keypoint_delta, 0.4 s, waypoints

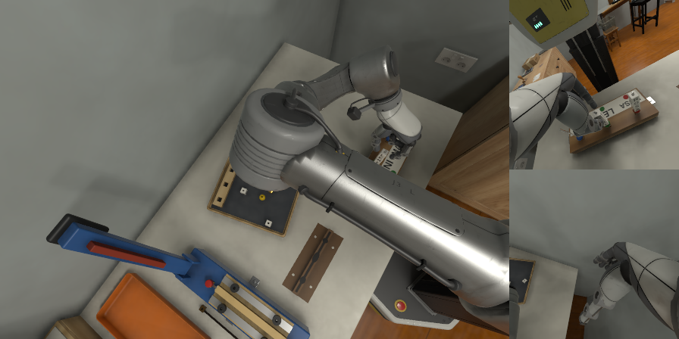R 187 317 533, 0 100 0, -64 0 77, 104, tips 9 -10 133, 25 112 135, 7 113 135, -11 113 131. L 253 658 275, -7 99 -12, -85 0 53, 14, tips 15 -29 134, 16 -72 136, 7 -45 75, -11 -44 68. Camera 778, -12 93 34, 99 13 0

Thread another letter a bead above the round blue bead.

R500500500500500500500500500i500500500 L481459501503500499494500501t500499500i500500499m499499504r501501503
